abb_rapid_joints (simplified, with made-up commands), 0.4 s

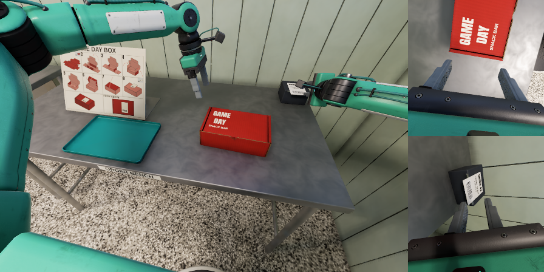R joints 105 42 -115 88 35 -38 -11, 841 -268 153, 90 6 -44, 44 5 90, 30. L joints 116 30 -110 79 124 -78 -50, 671 136 202, -2 -25 -97, -100 5 1, 83. Torso joints 485. Base. Head 12 44. Camera 136 16 500, 70 15 -70, 21 -98 0
T_ROB_R: MoveAbsJ [104.6,42.4,-114.7,88.2,35.5,-37.5,-11.4], v10, fine, tool0;
T_ROB_R: g_MoveTo 30.4;
T_ROB_L: MoveAbsJ [115.7,30.2,-110.5,79.1,124.1,-78.2,-49.6], v10, fine, tool0;
T_ROB_L: g_MoveTo 83.1;
Set_torso [485.3];
Set_base [0.0,0.0,0.0];
Set_head [11.9,44.0];

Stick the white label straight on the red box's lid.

T_ROB_R: MoveAbsJ [96.7,38.9,-112.2,79.2,23.6,-33.8,-3.8], v150, fine, tool0;
T_ROB_L: MoveAbsJ [115.7,30.2,-110.4,79.1,124.2,-78.3,-49.6], v10, fine, tool0;
Set_torso [484.4];
Set_head [12.0,44.0];
